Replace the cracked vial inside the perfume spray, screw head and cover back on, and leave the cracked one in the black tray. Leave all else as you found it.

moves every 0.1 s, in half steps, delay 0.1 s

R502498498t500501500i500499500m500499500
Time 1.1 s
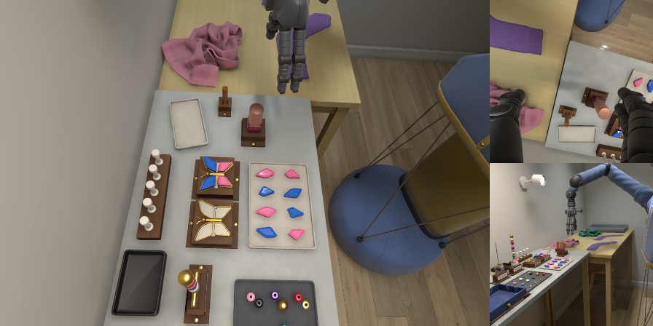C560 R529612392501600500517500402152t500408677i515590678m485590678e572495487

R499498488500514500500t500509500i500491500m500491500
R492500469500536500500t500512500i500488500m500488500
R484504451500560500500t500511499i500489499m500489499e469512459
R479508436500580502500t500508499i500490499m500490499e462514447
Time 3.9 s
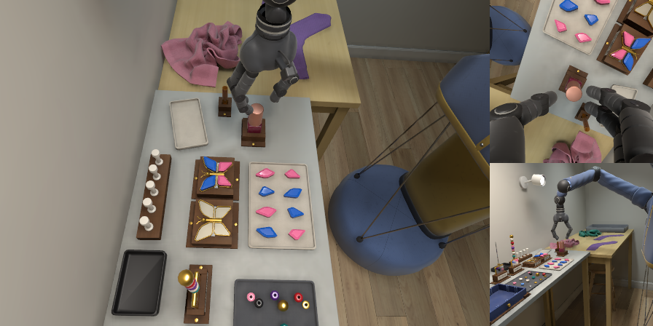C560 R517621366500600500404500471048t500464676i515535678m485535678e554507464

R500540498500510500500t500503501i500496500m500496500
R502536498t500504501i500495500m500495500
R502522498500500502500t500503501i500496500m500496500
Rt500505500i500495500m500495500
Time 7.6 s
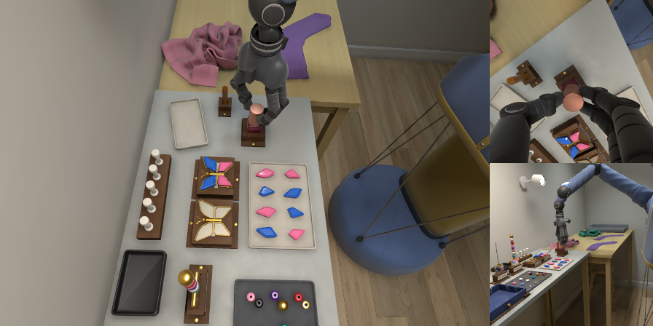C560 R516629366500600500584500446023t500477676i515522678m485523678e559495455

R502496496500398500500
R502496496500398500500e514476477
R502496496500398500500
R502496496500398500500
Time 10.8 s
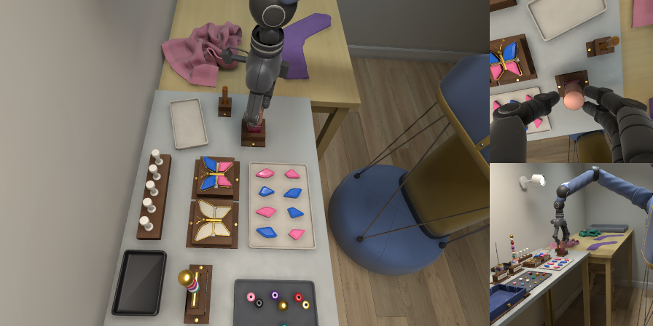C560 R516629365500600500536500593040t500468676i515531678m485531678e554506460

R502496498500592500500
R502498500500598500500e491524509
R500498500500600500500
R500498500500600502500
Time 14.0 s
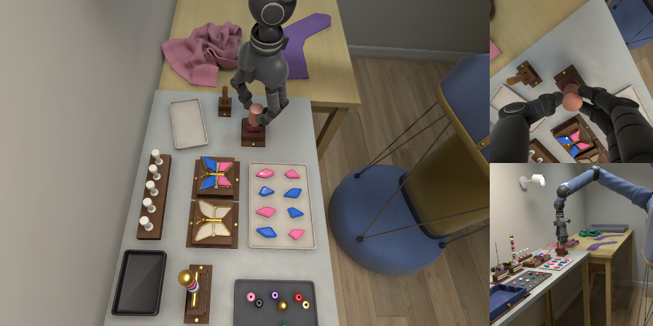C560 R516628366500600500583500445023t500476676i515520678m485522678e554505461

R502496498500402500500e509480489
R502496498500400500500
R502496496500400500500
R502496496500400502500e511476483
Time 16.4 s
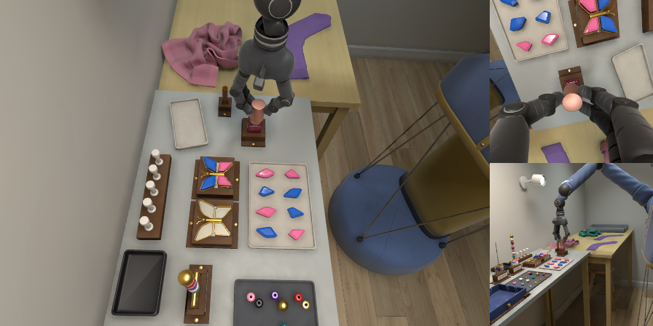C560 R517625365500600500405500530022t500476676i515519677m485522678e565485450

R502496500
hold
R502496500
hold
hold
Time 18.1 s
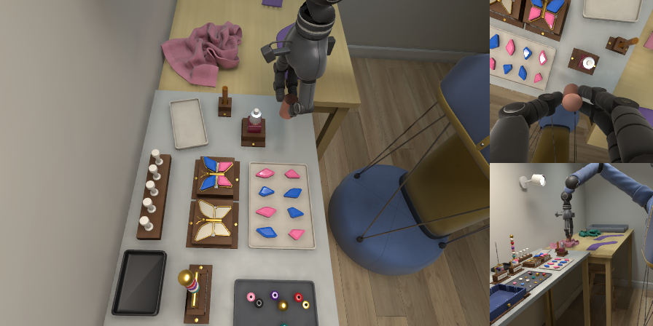C560 R535615360499600501492499600023t500475676i515520677m485522678e562492458

R527540492500590498500e472542498
R514556495500594500500i500491497e466554499
R506572496500596500500e460566501
R502580498500596500500e458572501
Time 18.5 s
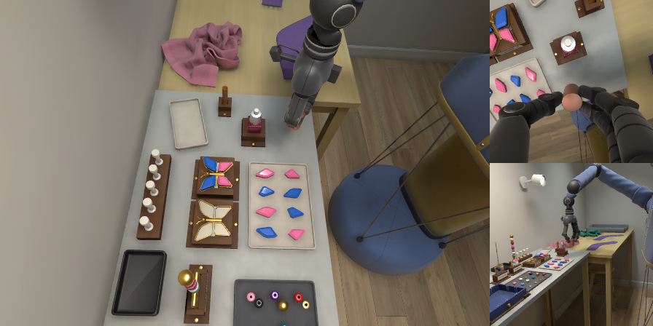C560 R539627359501600501557499582023t500475676i515520677m485522678e555502458

R502576500500588500500e462570503
R502562500500570500500e472554504
R502542500500544502500
R502526498500520502500
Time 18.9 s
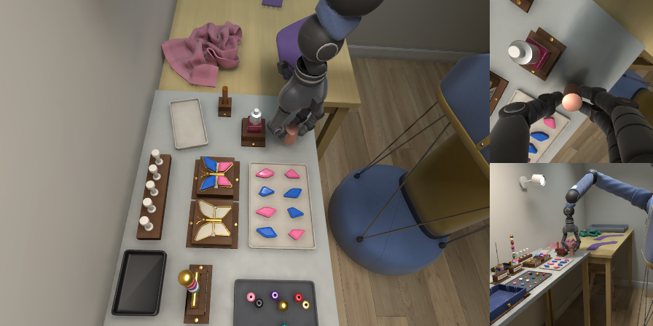C560 R538640359502600501589498546023t500475676i515520677m485522678e550512457

R504514498
R502504498
R502500498
hold
hold
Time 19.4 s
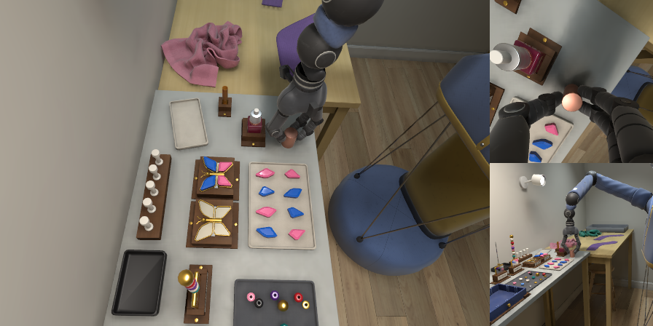C560 R538643359501600501591499542023t500475676i515520677m485522678e549515457

R502500498500498500500t500508498i500495499m500493498
R502500498500496500500t500499500i500499500m500499500
R502500498500496500500t500498500i500501500m500501500
R502496498500500500500t500497500i500503500m500503500
R502484498500518500500t500497500i500504500m500504500
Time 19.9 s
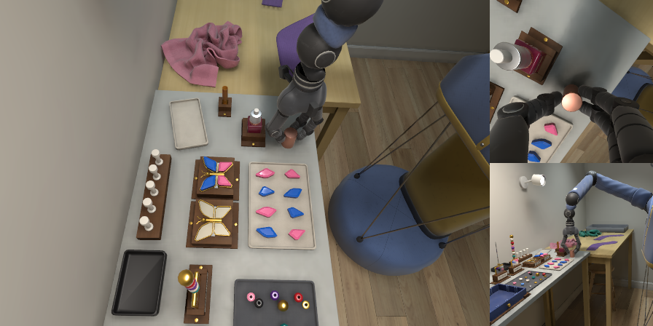C560 R538643359501600501590499543027t500473677i515521678m485524678e549515457

R502468498500542500500t500493500i500510500m500508500
R502448500500570500500i500510500m500507500e511488517
R502436502500590500500t500496500e514482521
R502430500500600500500e514484521
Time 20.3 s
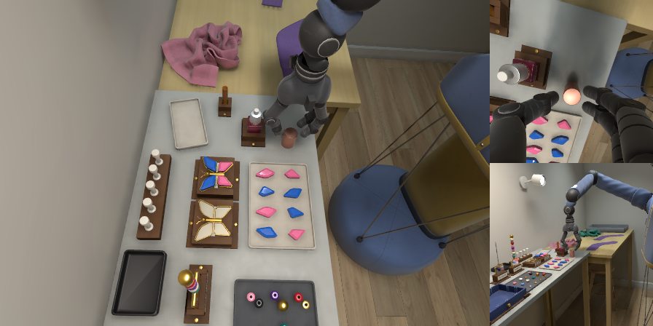C560 R538633359501600500600499498043t500466677i515531678m485532678e551512461

R500436502500602500500t500505500i500496500m500496500e511490519
R492448503500602500500t500504499i500497499m500496499e507496517
R486462505502602500500t500503500i500497500m500497500e501504512
R479478506502602500500t500504499i500497499m500497499e501504510
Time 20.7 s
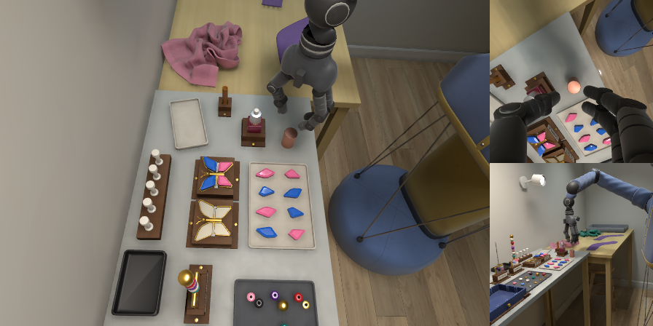C560 R537623360501600499578499437037t500470676i515529678m485529678e553510464

R475486506500600500500t500501500i500499500m500499500e512482503
R471490508500600502500t500504499i500497500m500497499e510484505
R471494510502602502500t500499501i500500501m500500501e498506506
R469498510500602500500t500503500i500498500m500498500e492520505
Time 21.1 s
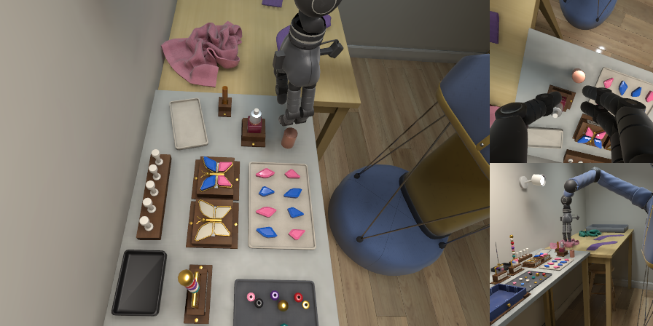C560 R531621362500600499515499401032t500472676i515527677m485527677e554507465

R467498507500600500500t500498501i500501501m500501501e504494500
R469498508500600500500e504490496
R469494506500600502500i500501500m500501500e498502500
R469498508500600502500e502492496
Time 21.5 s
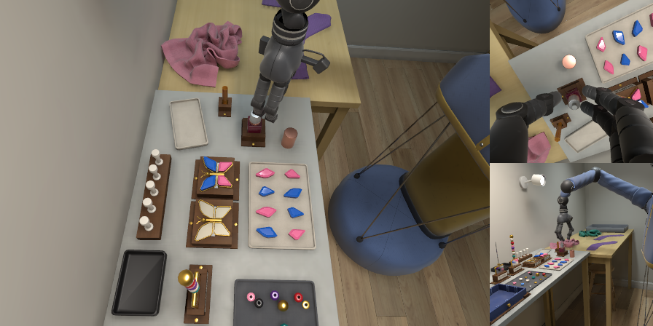C560 R523620364500600500437500423034t500471677i515528678m485527678e554508465

R469500508500598500500e502494494
R475500506500580500500e496508498
R484506505500556500500
R492504501500530502500
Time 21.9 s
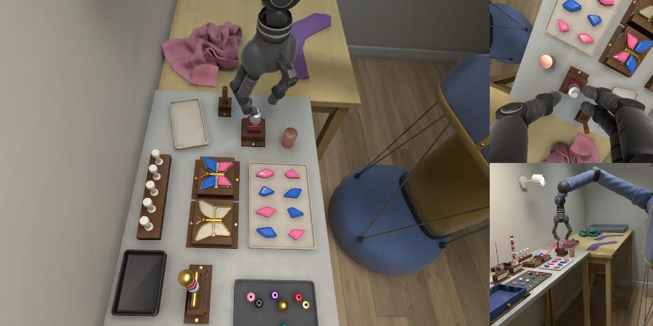C560 R518621366500600500406500467034t500471677i515528678m485528678e555507464

hold
hold
hold
R502498498
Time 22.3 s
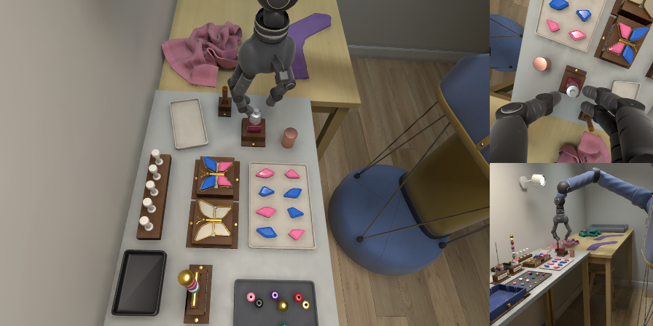C560 R517622366500600500403500475034t500471677i515528678m485528678e554508464

hold
hold
R502500498
hold
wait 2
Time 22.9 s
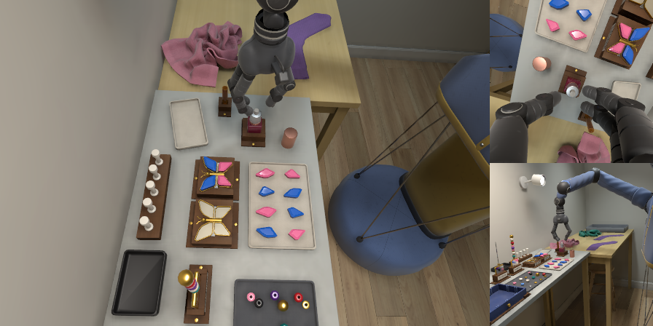C560 R517622366500600500403500475034t500471677i515528678m485528678e554509464

R502510498500502500500t500501500i500499500m500499500
R502524498
R502534498
R502536498500502500500t500505500i500496500m500496500
R502532498t500505500i500495500m500495500e489520493
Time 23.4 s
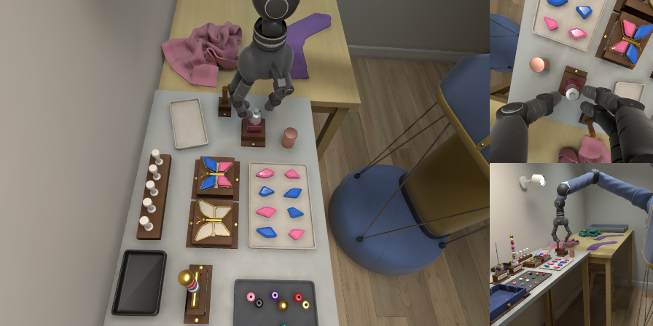C560 R517627366500600500403500476033t500472677i515527678m485527678e552511464

R502526498500502500500t500505500e492514495
R504514498t500505500i500495500m500495500
Rt500505500i500495500m500495500
Rt500505500m500500501
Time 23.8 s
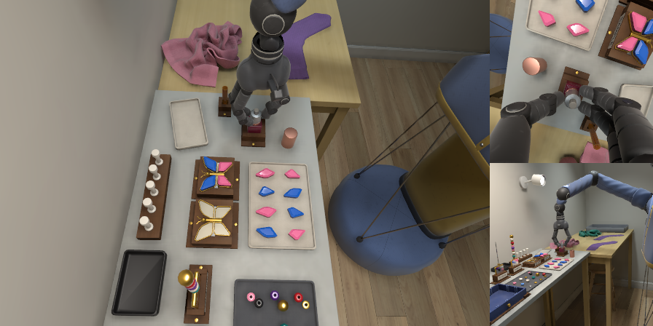C560 R517633366500600500403500477022t500478677i515522678m485522678e551514463

Rt500500499i500495500m500501500
R502498498500498500500t500499499i500499500
R500498498500486500500t500512495i500493497m500489496
R502496500502470500500t500521492i500487495m500483494
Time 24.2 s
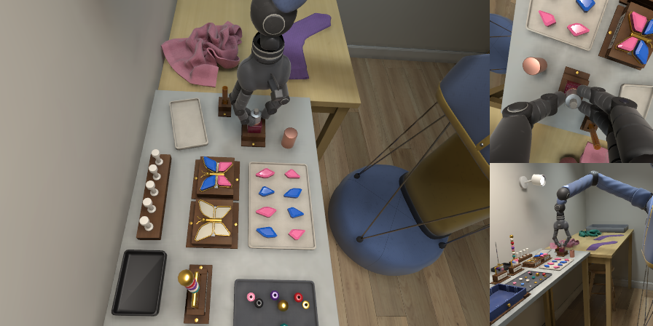C560 R517633366500600500403500477020t500478677i515518678m485522679e551514463

R502496500502442500500i500488495m500485495
R502496500500418500500t500522491i500485494m500483494e506482495
R500496500500404500500t500524489i500483493m500481493
R500496500500402500500t500526488i500481492m500479492e509478491
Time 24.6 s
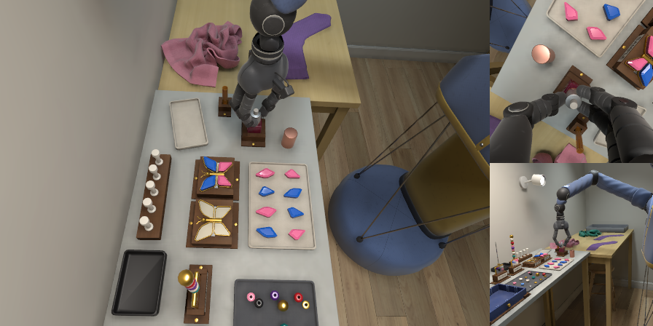C560 R517633366500600500424500435015t500481676i515518678m485520678e552510462

R500496500500402500500t500527487i500480491m500477491
R500496500500402500500e507480489
R498496498500402500500
R500496498500400500500e509478485
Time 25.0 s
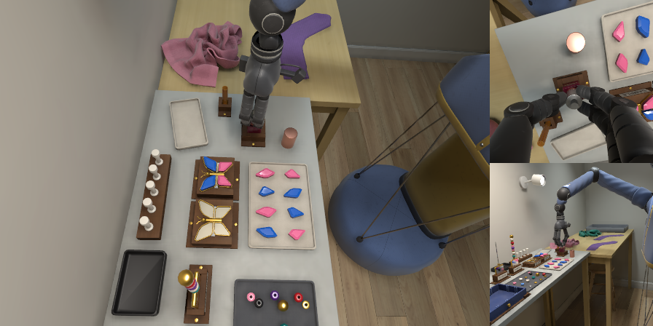C560 R516633367500600500486500401014t500482676i515517677m485520678e554505460

R500498498502398500500
R500496498500398500500e509476483
R500496496500398500500
R500496498500398500500
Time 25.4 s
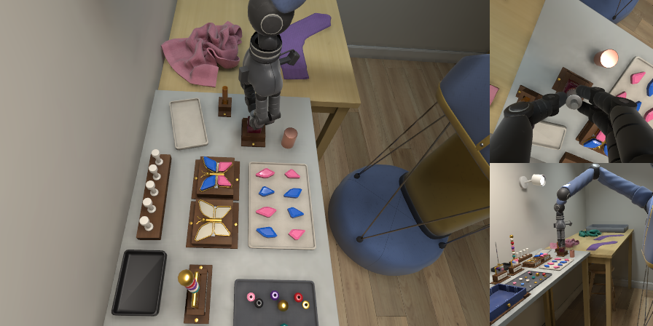C560 R516633366500600500549500413014t500482676i515517677m485520678e556501457

R500496496500398500500e512476481
R502496496500398500500
R502496496500398500500
R502496496500398500500e512476477
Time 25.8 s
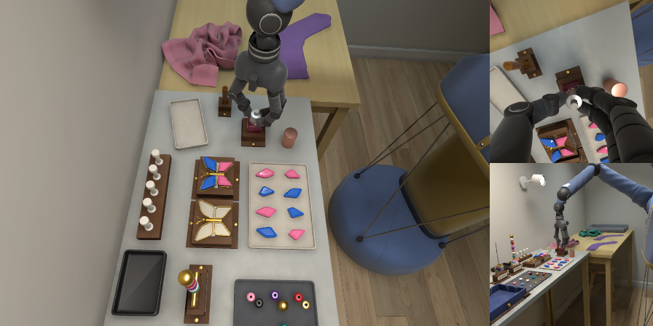C560 R516633366500600500598500478014t500482676i515517677m485520678e559494453

R502498496500398500500
R504496496500398500500e514474473
R504496498500398500500
R504496498500398500500
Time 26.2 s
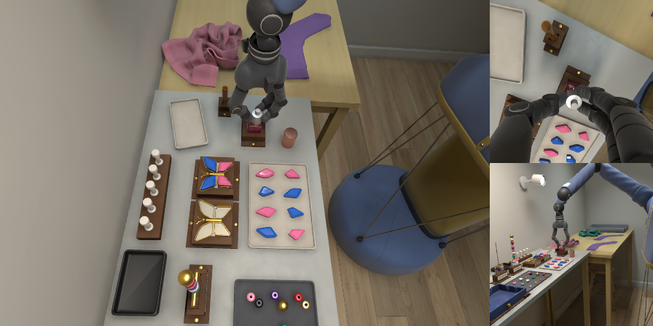C560 R516633365501600500591499542014t500482676i515517677m485520678e562489449

R504496498500398500500e514474471
R504496498500398500500
R504496498500398500500
R504498498500398500500e517476469
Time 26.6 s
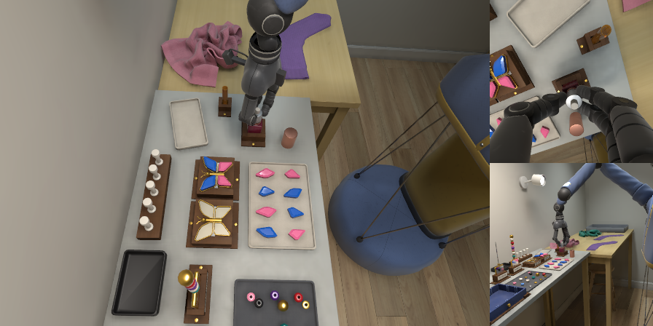C560 R516632365500600500537500593014t500482676i515517677m485520678e566483443

R504496500500400500500
R506496500500402500500
R504496500500402500500e510488481
R504496500500402500500e503496488
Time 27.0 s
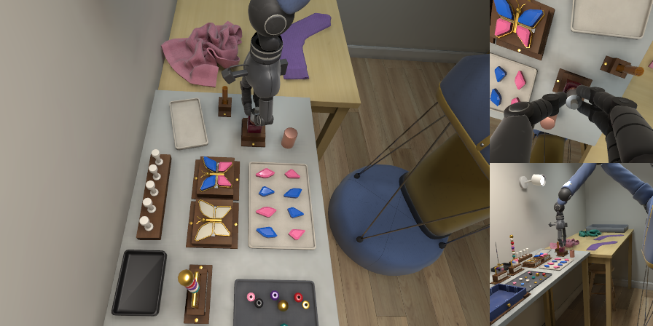C560 R517632365500600500457500590014t500482676i515517677m485520678e571476436

R504496500500404500500e496504500
R502496500500414500500e482520521
R502498500500428500500t500522490i500484493m500481492e471536538
R502498500500458500500t500508497i500494498m500492498e471538538
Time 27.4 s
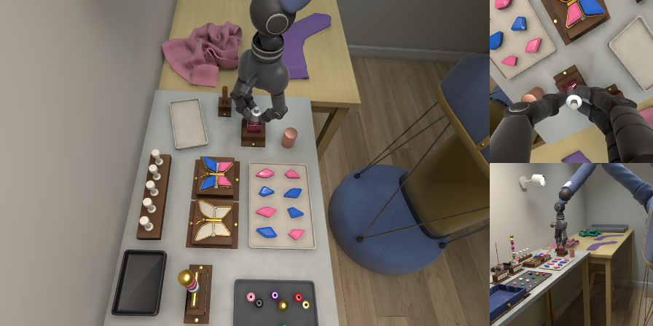C560 R517632365500600500414500551014t500482676i515517677m485520678e570477437

Rt500499500i500501500m500501500e478532526
R502498498502502500500t500498500i500502500m500502500e483526517
R502498496502512500500t500497500i500503500m500503500e480528520
R502498496500536500500t500497500i500504500m500504500e464558545
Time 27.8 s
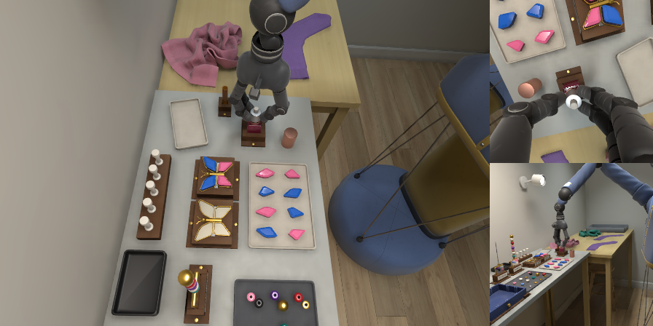C560 R517632366500600500407500535019t500479676i515519677m485522678e565484445

R502498496500562500500t500493500i500507500m500506500e460568551
R500498500500584500500t500494500m500503500
R500496496500596502500t500496500
R502496494500600502500
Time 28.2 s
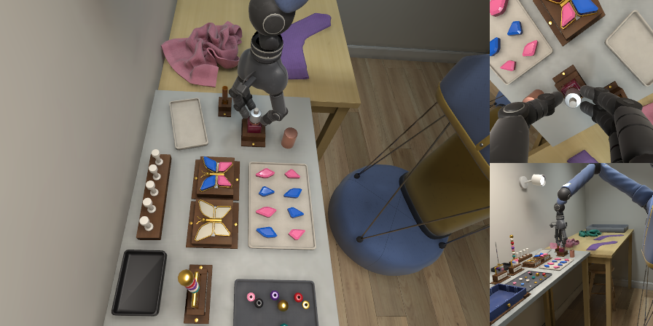C560 R516632366501600500434501575031t500473676i515525677m485527678e559495454

R502498496500602500500i500501501e483530513
R500498498500602500500
R498498498500602500500
R500498498500602500500
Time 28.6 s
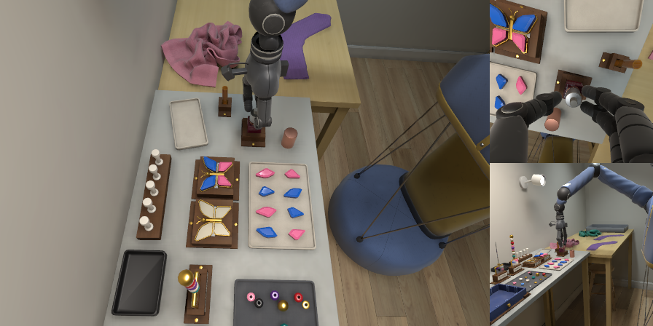C560 R516632365500600500493500600032t500472676i515527678m485527678e557499456

R500498500500600500500e485530509
R502498498500600500500
R502496498500602500500
R500498500502602500500e487528509
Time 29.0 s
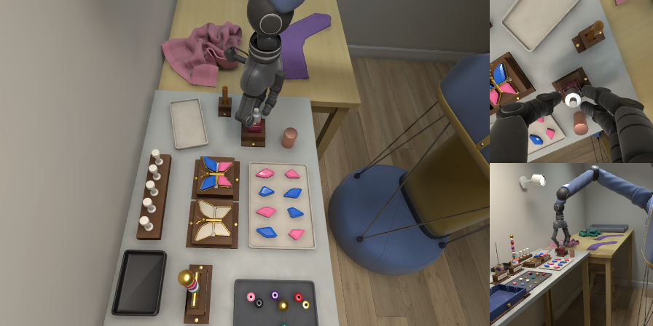C560 R516632365500600500570500572032t500472676i515527678m485527678e553507460

R500498502502600500500
R502498500500600502500e491524509
R502498500500602502500
R502498500500602500500
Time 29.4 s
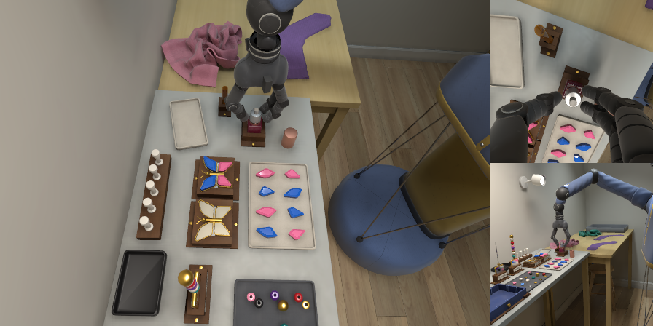C560 R515632366500600500599500515032t500472676i515527678m485527678e552511462

R502496500500600500500e489526509
R504498500500598500500
R504498500500598500500t500501500i500498500m500498500e493520507
R504498500500598500500t500505499i500495499m500495499
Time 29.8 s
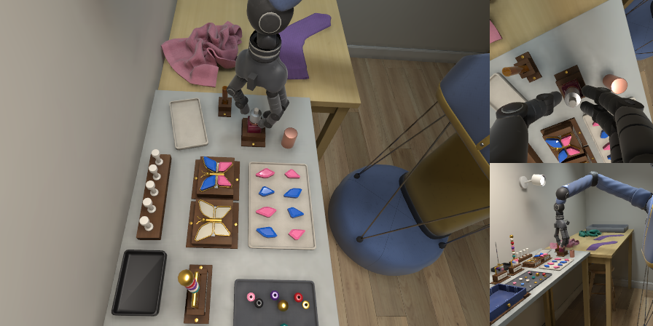C560 R515632366500600500583500444032t500472676i515527678m485527678e550516464

R504496498500596500500t500501500i500498500m500498500
R504498498500596500500t500506498i500495498m500495498
R504498498500598500500t500499500i500501500m500501500e494520505
R506498498500598500500t500499501i500501500m500501500
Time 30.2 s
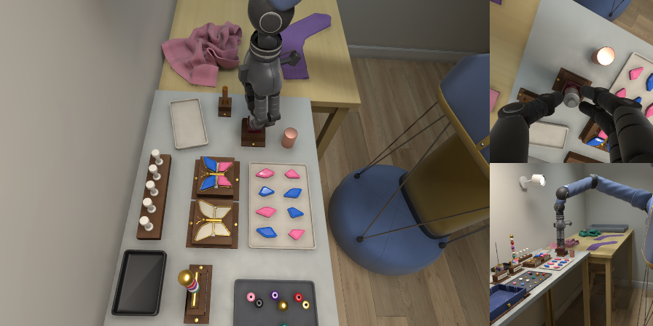C560 R516632366500600500518500402024t500476675i515523677m485523677e548521466

R506496498500596500500
R504498498500594500500e494522505
R502498496500592500500e496508500
R504498496500590500500t500503500i500498500m500498500e505484492
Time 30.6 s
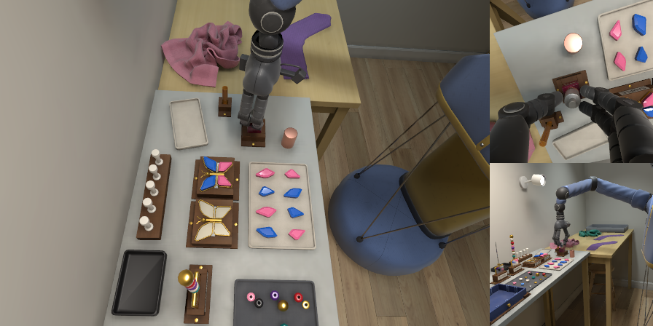C560 R516632366500600500450500414028t500474677i515524678m485524678e547524466

R504498498500578502500t500506499i500496500m500496500e511464489
R504496498500560502500t500506499m500496500e515454487
R504496498500536500500t500505500i500496500m500496500e511468491
R502496498t500499500i500496500m500496500
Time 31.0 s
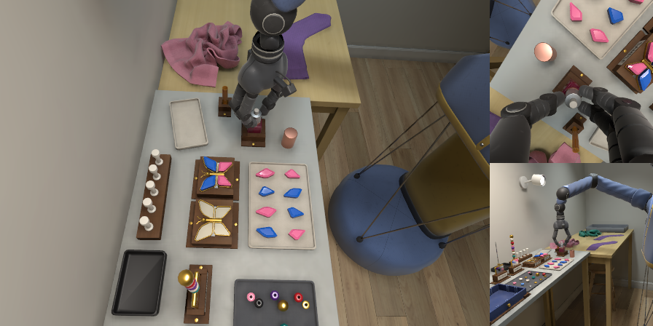C560 R517632366500600500415500447021t500478676i515521678m485521678e549517464

Rt500502499i500498499m500498499
Rt500513495i500491497m500490497
Rt500525489i500484493m500484493
Rt500528486i500481492m500480491
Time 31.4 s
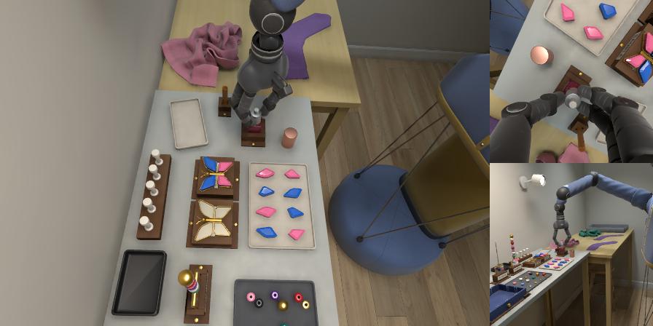C560 R517632366500600500412500452017t500480676i515519677m485520678e550515464

Rt500525487m500479491
R504494496t500525487i500480492m500478491
Rt500525488
hold
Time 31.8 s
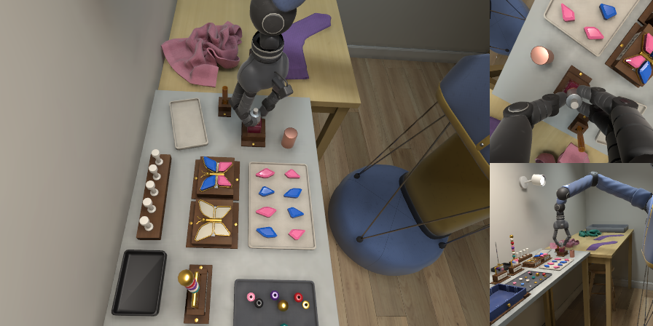C560 R517632366500600500412500452014t500482675i515518677m485520677e550515464

hold
R502496500500482500500
R502496500500462500500
R502496500500434500500e504488496
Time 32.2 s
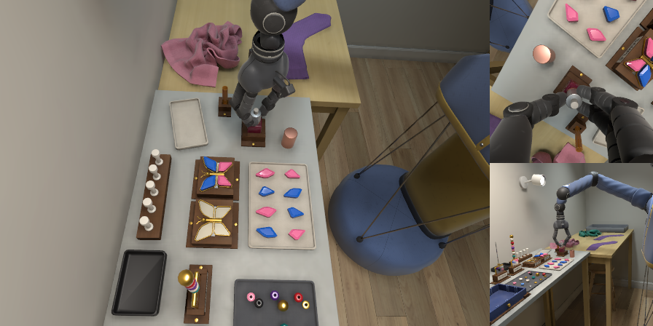C560 R517632366500600500417500444014t500482675i515518677m485520677e550515464

R502496500500412500500
R500496500502402500500e507480491
R500498500502400500500
R500496498500400500500e509478489
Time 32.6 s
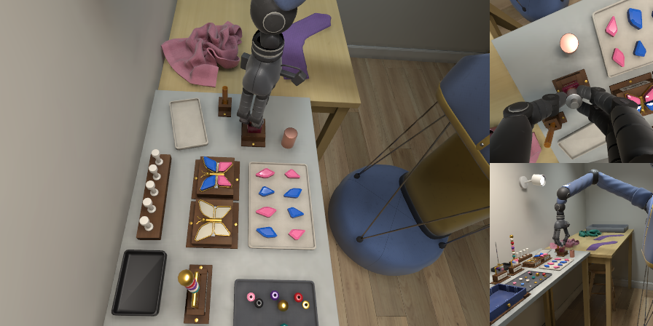C560 R517632366500600500466500406014t500482675i515518677m485520677e552511463

R500496498500400498500
R500496498500398500500e509478487
R500496498500398500500
R500496498500400500500e507478485
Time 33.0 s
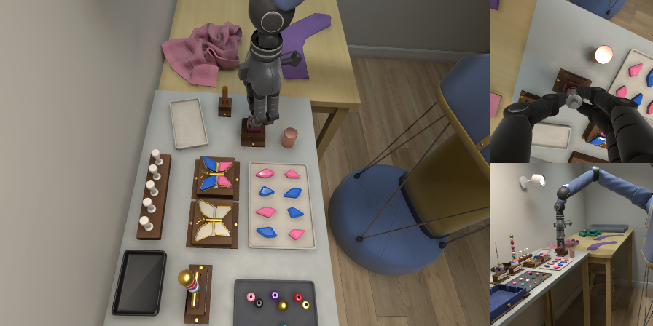C560 R516632366500600500547500412014t500482675i515518677m485520677e554505460

R500496498500400500500
R500496496500398500500e509476483
R502498496500398500500
R500496496500400500500
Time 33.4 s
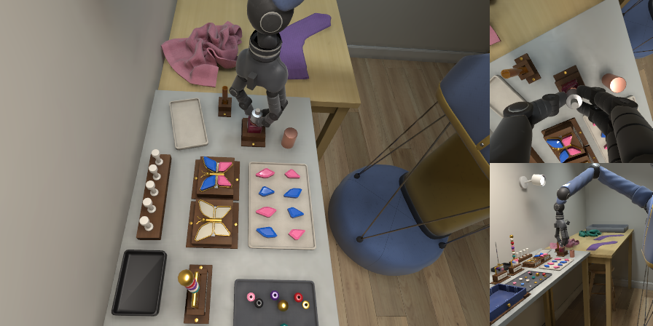C560 R516632366501600500591499458014t500482675i515518677m485520677e556501457

R502496496500400500500e512476481
R502496496500400500500
R504494496500398502500
R502496498500398500500e512474479
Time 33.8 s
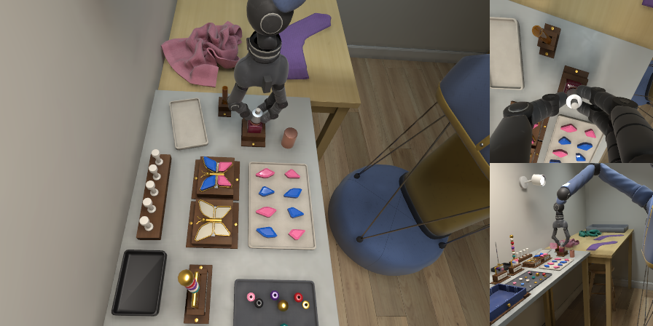C560 R516632365500600500592500539014t500482675i515518677m485520677e560494452

R502496498500400500500
R504496496500400500500
R504496498500400500500e514476477
R504496498500398500500
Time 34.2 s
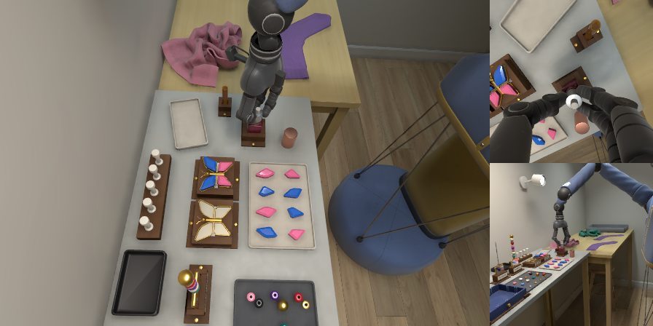C560 R516632365500600500542500591014t500482675i515518677m485520677e563487447

R506496496500398500500
R504496498500400500500e516476475
R504496500500400500500
R506494498500400500500
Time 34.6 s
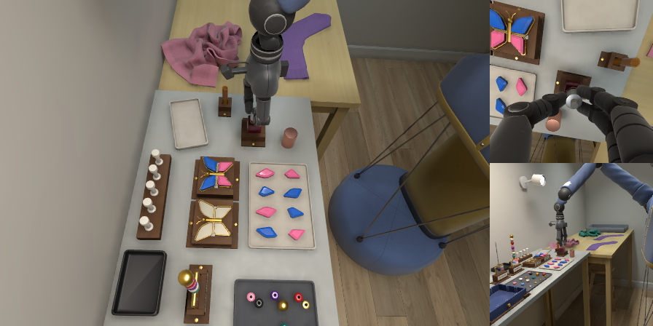C560 R516632365500600500478500598014t500482675i515518677m485520677e566483443

R506496500500400500500e518476471
R504496500500400498500
R502494500500410498500e500498494
R502496500500424500500t500522490i500483494m500479492e480526528
